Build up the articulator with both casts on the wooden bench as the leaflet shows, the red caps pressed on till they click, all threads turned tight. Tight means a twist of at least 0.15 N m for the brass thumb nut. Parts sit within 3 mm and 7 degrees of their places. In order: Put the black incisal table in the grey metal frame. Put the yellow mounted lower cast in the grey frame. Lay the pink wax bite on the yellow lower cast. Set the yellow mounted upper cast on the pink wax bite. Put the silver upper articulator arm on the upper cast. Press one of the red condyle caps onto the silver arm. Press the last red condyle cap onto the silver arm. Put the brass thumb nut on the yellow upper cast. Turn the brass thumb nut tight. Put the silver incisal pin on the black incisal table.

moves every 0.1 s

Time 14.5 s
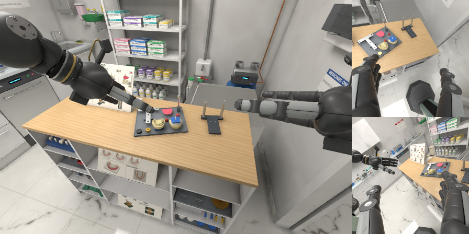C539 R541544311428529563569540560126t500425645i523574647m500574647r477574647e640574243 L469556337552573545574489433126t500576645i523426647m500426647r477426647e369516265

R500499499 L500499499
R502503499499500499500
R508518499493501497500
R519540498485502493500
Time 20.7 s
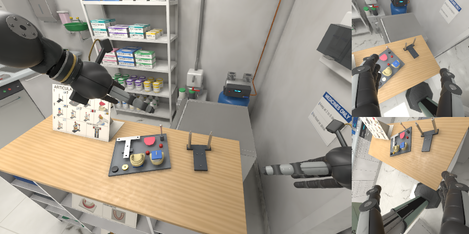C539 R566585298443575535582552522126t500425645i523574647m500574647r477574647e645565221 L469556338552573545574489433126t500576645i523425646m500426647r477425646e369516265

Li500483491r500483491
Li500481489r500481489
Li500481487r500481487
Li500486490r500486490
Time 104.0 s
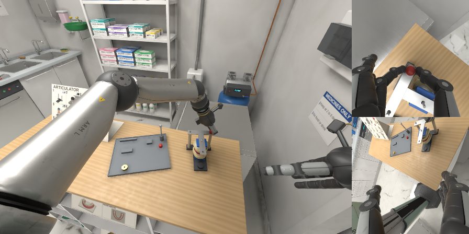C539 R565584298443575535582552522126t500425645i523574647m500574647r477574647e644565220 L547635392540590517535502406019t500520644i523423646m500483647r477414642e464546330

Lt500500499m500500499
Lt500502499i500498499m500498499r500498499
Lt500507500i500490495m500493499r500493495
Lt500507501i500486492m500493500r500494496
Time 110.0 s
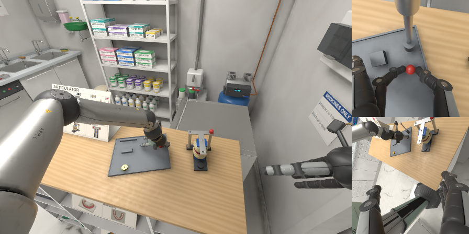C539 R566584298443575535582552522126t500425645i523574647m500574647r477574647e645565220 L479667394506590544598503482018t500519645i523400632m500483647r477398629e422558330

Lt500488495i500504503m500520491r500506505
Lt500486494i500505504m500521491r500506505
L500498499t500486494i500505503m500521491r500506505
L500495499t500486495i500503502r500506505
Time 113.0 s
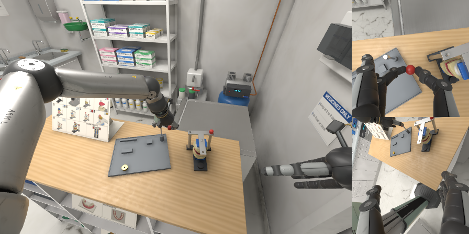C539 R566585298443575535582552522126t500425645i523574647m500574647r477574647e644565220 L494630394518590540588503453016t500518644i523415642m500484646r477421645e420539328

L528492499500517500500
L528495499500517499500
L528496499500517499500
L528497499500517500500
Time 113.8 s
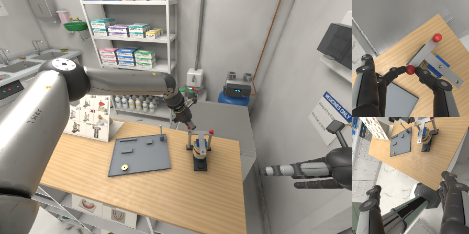C539 R566585298443575535582552522126t500425645i523574647m500574647r477574647e644565220 L519630393535590526556502417016t500518644i523414642m500484646r477421645e435539331

L505507499500504500500
L500504499
hold
L498499499
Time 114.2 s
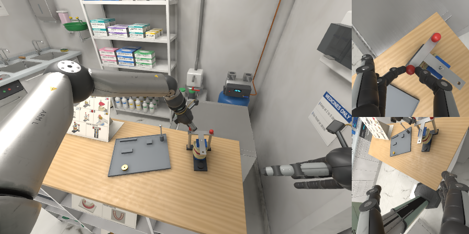C539 R565585298443575535582552522126t500425645i523574647m500574647r477574647e644565220 L519631393536590525554503416016t500518644i523414642m500484646r477421645e437540331

hold
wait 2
L498500499
L497501499
L498503499
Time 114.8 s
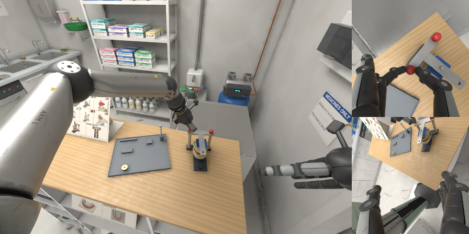C539 R566585298443575535582552522126t500425645i523574647m500574647r477574647e644565220 L519632393536590526554503416016t500518644i523414642m500484646r477421645e437541331

L499504499
L499504499
L499504499
L499504499
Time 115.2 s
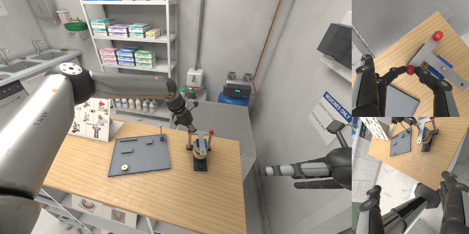C539 R566585298443575535582552522126t500425645i523574647m500574647r477574647e644565220 L519634393536590526554502416016t500518644i523414642m500484646r477421645e437542331

L498504499
L498504499
L499504499
L499504499
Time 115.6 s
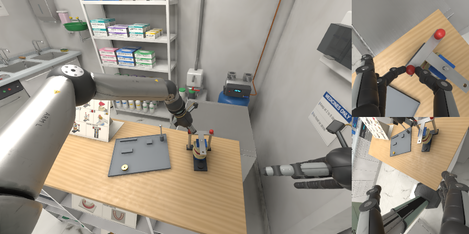C539 R566585298443575535582552522126t500425645i523574647m500574647r477574647e644565220 L519636393536590526554503416016t500518644i523414642m500484646r477421645e437543332

L499499499
hold
hold
hold
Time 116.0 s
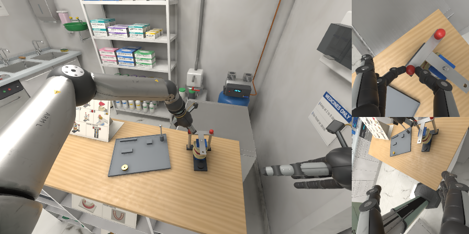C539 R566585298443575535582552522126t500425645i523574647m500574647r477574647e644565220 L519636393536590526554503416016t500518644i523414642m500484646r477421645e437543332

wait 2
Lt500485494r500501500
L499501499t500477489i500497498m500533482r500499500
L499502499t500473486m500538477r500499500
L499504499m500539477r500500501
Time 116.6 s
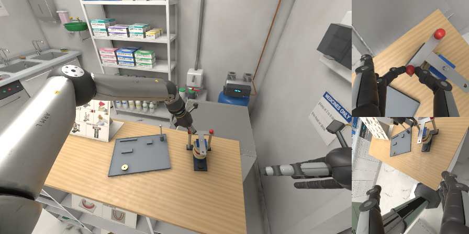C539 R566585298443575535582552522126t500425645i523574647m500574647r477574647e644565220 L519636393536590526554503416015t500517644i523413642m500484646r477421644e437543332

L499505499
L498506499
L498508499500500500500
L498509499r500499499
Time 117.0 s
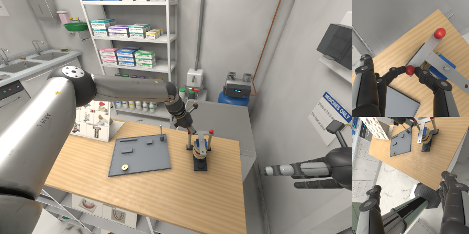C539 R566585298443575535582552522126t500425645i523574647m500574647r477574647e645565221 L519637394536589526554503416014t500516643i523413641m500484645r477422645e437544332

L499510500
L499511500
L499500500500500500500m500539476r500501500
hold
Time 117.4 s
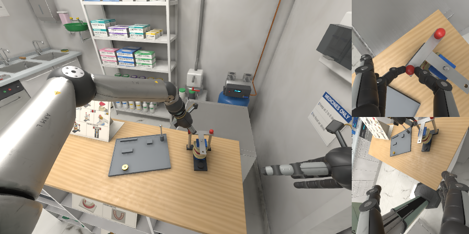C539 R566585298443575535582552522126t500425645i523574647m500574647r477574647e645565221 L519636394536589527554503416014t500517643i523413641m500484645r477422645e437544332

hold
hold
hold
hold
L499499500
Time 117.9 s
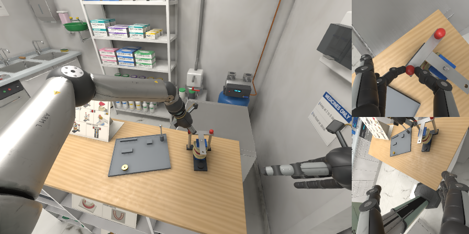C539 R566585298443575535582552522126t500425645i523574647m500574647r477574647e645565220 L519636393536589527554503416014t500517643i523413641m500484645r477422645e437544332

L499497500499500500500
L499497500
L499497500500500500500
hold
hold
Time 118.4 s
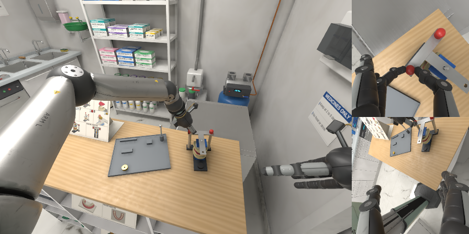C539 R566585298443575535582552522126t500425645i523574647m500574647r477574647e644565220 L519636393536590526554503416015t500517644i523413641m500484645r477422645e437543332

L499496500t500486495i500499499m500522491
Lt500499500i500499500m500501500
Lt500501500m500499500
Li500499499
L499497499t500500499m500500499
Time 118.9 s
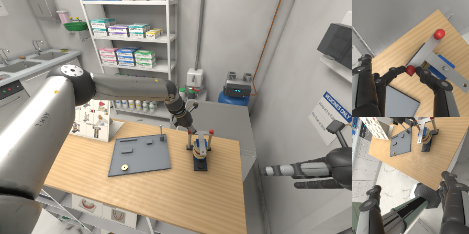C539 R566585298443575535582552522126t500425645i523574647m500574647r477574647e644565220 L519635393536590526554503416019t500520645i523413641m500482646r477422645e437543332

Lt500500499m500500499
Lt500504499i500498499m500495500r500498499
Lt500506500i500492495m500494500r500488494
Lt500506501i500489492m500495501r500486492
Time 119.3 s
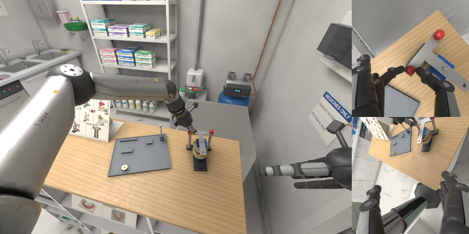C539 R566585298443575535582552522126t500425645i523574647m500574647r477574647e644565220 L519635393536590526554503416025t500522644i523410639m500479646r477419643e437543331

Li500492494m500497501r500486492
L499499499t500503501i500494495m500497501r500487491
L499495499t500506500i500494495m500494500r500490492
L496490498500499500500t500505500r500493494
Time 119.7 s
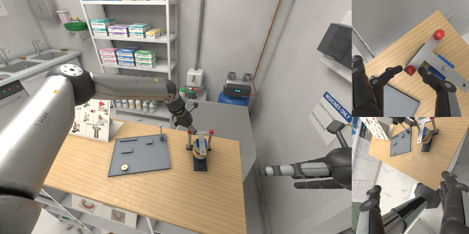C539 R566585298443575535582552522126t500425645i523574647m500574647r477574647e644565220 L519635393536590526554503416035t500527645i523401632m500474647r477402633e437542331

L487488494499496501500
L476491489498492503500
L465499484497488505500i500499499
L457508481496484505500
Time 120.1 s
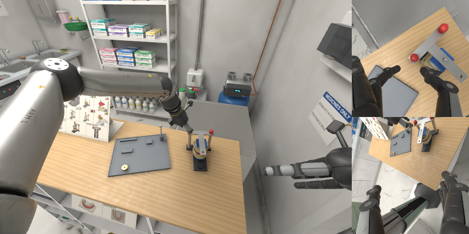C539 R565585298443575535582552522126t500425645i523574647m500574647r477574647e644565220 L510632389529592527563503422042t500530645i523398630m500471646r477398629e430539330

L453513480495483505500
L453513480494483506500
L453514480494483506500i500498498
L453514479494483505500
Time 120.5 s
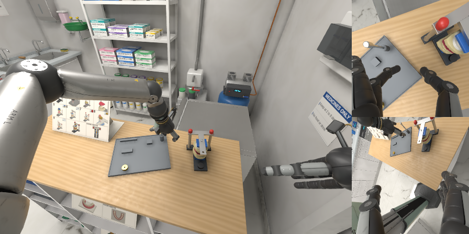C539 R566585298443575535582552522126t500425645i523574647m500574647r477574647e645565220 L490638381515596526581503441042t500530645i523399631m500471646r477398629e420539328

L452514479494483504500
L452513480493483504500
L453513480493483504500
L453513480493483503500
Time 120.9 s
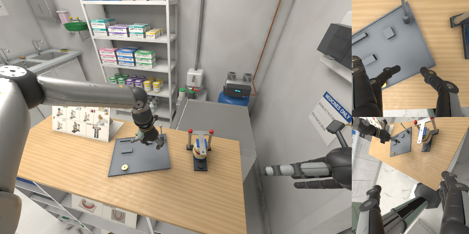C539 R566585298443575535582552522126t500425645i523574647m500574647r477574647e645565220 L469644372504598519593503464042t500530645i523399631m500471646r477398629e409542324

L453514480493483503500e480504491
L453514481492483503500
L454513481492483502500
L455514481493483501500
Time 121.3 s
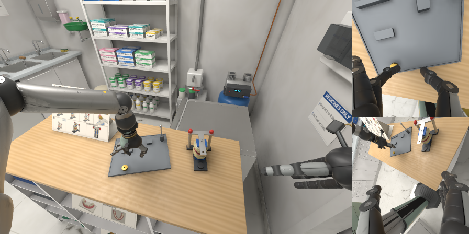C539 R566585298443575535582552522126t500425645i523574647m500574647r477574647e645565220 L449650364497600507599504488042t500530645i523399631m500471646r477398629e399544319

L462515484494486500500
L472517488495490500500
L484515493
L495511497500499501500
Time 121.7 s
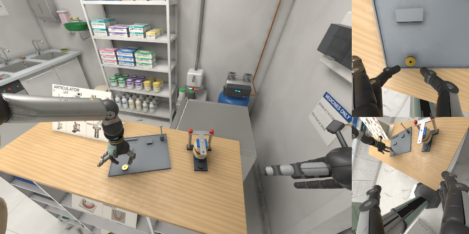C539 R566585298443575535582552522126t500425645i523574647m500574647r477574647e645565220 L437657359496600500600504504042t500530645i523399631m500471646r477398629e392548316

L500506499
L501501499500500500500
hold
hold
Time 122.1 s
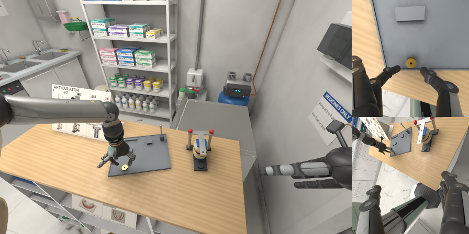C539 R566585298443575535582552522126t500425645i523574647m500574647r477574647e645565220 L436659359496600500600504504042t500530645i523399631m500471646r477398629e392549316

L499501499
L500504500
L500508500500499500500
L500511500
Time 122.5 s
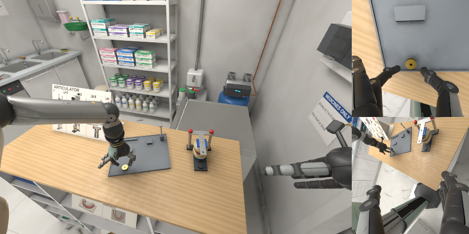C539 R566585298443575535582552522126t500425645i523574647m500574647r477574647e645565220 L436661359496600500600504504042t500530645i523399631m500471646r477398629e393550316

L500512500
L500511499t500499500i500498498m500501500
L499508499t500496500m500505500
L499505499
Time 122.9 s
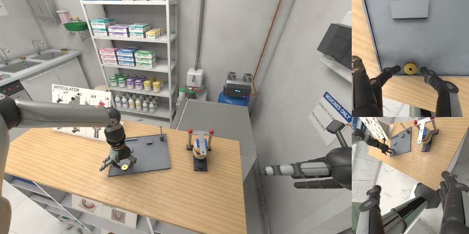C539 R566585298443575535582552522126t500425645i523574647m500574647r477574647e645565220 L436666359496600500600504505041t500530645i523399631m500471646r477398629e394553317

L500502499t500496500i500498498m500505500
Lt500496500m500505500
Lt500496500
Lt500498500i500498498m500503499
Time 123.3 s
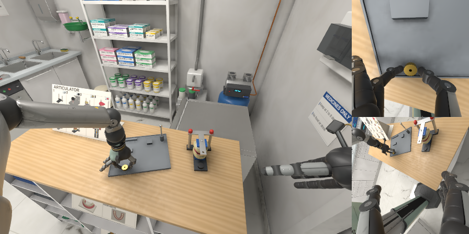C539 R566585298443575535582552522126t500425645i523574647m500574647r477574647e645565220 L436667359496600500600504505030t500525645i523400631m500478646r477398629e394553317

Lt500494498i500500499m500510497r500504503
Lt500489497i500503502m500516495r500506505
Li500505504r500506505
Lt500489497i500505504m500514495r500506505
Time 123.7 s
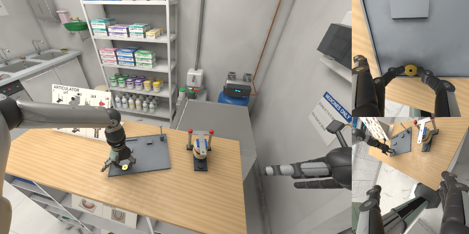C539 R566585298443575535582552522126t500425645i523574647m500574647r477574647e645565220 L436667359496600500600504505024t500523644i523406636m500481646r477403634e394553317

L500496499t500489497i500503502m500515495r500506505
L500492499i500502502m500516495r500507505
L500487499i500502501m500516494r500507504
L499485499
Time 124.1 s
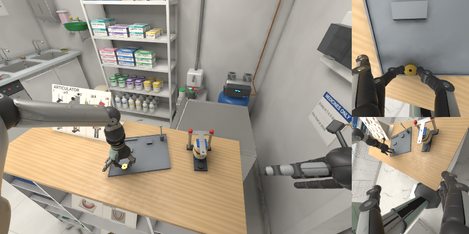C539 R566585298443575535582552522126t500425645i523574647m500574647r477574647e645565220 L436664359496600500600504505023t500522644i523410639m500481646r477411640e394552317

L499487499t500488496m500518493r500506503
L500490499i500498499r500507504
Lr500507504
Lr500506503
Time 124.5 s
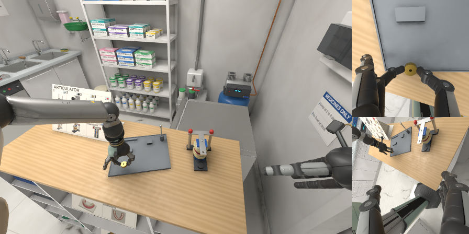C539 R566585298443575535582552522126t500425645i523574647m500574647r477574647e645565220 L436660360496600500600504505023t500522644i523414642m500481646r477417643e393550316

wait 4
L500499499
hold
hold
L504498500500497500500
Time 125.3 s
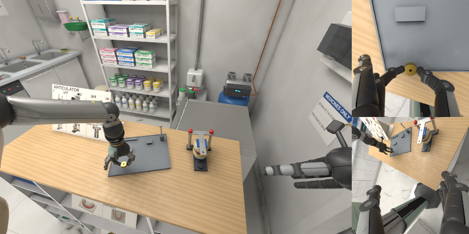C539 R566585298443575535582552522126t500425645i523574647m500574647r477574647e645565220 L436660359496600500600504505023t500522644i523412640m500481646r477422645e393550316

L509496500500492500500
L515493502500486500500
L520492503500481500500
L525490504500476501500
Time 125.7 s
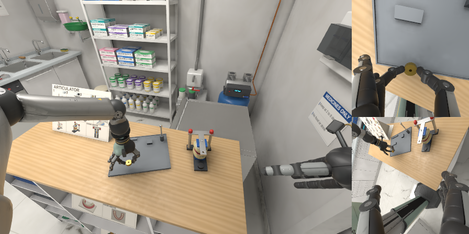C539 R566585298443575535582552522126t500425645i523574647m500574647r477574647e645565220 L444658361496600499596504529023t500522644i523412640m500481646r477422645e397550319

L529489504500473501500
L529488504500472500500
L530488504500471500500
L529488505500471500500
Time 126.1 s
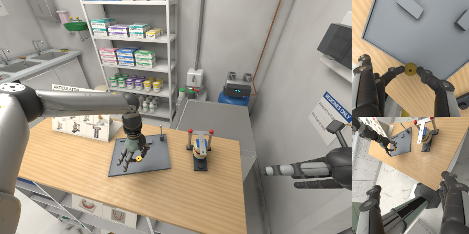C539 R566585298443575535582552522126t500425645i523574647m500574647r477574647e645565220 L457653363497600497575504566023t500522644i523412640m500481646r477422645e405551324

L529489505500472500500e525498511
L529489505500472500500e525491510
L529488505500472500500e525491509
L529488505501471500500e525493508
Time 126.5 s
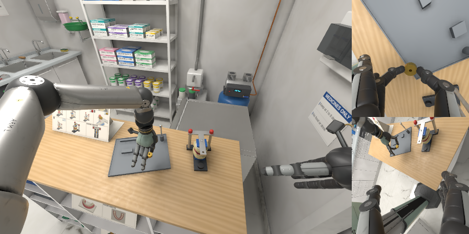C539 R566585298443575535582552522126t500425645i523574647m500574647r477574647e645565220 L470648365498600496541504591023t500522644i523412640m500481646r477422645e415548327

L529489504500472501500e528494508
L529488504500471500500e527496507
L529488504500472500500e524494505
L528488505500472500500e528493505
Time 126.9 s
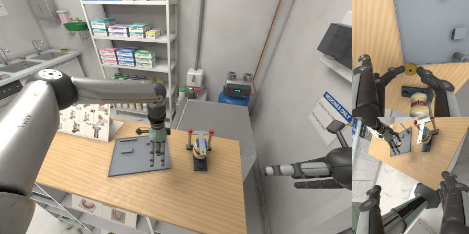C539 R566585298443575535582552522126t500425645i523574647m500574647r477574647e644565220 L483643368500600495500505600023t500522644i523412640m500481646r477422645e425545330

L528488505501472500500e525496504
L529489504501471500500e526496503
L528490504500471500500e529497503
L529488505500472500500e529497502
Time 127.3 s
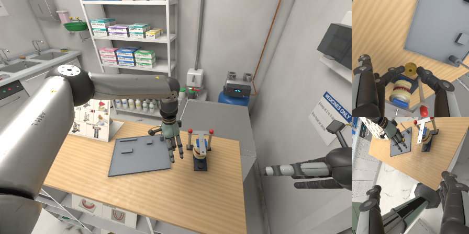C539 R566585298443575535582552522126t500425645i523574647m500574647r477574647e644565220 L496639370502600496457504590023t500522644i523412640m500481646r477422645e436543332

L528489504500472500500e528493500
L528488504500472500500e528495499
L528487505501472500500e531497499
L528489504500472500500e532498498
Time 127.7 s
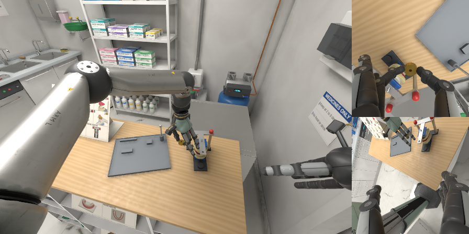C539 R565585298443575535582552522126t500425645i523574647m500574647r477574647e644565220 L509634372503600497424504565023t500522644i523412640m500481646r477422645e448541331

L528489504500471500500e532499497
L528489504500471500500e532498495
L528489504501472500500e534500494
L528488505501472500500e536500492
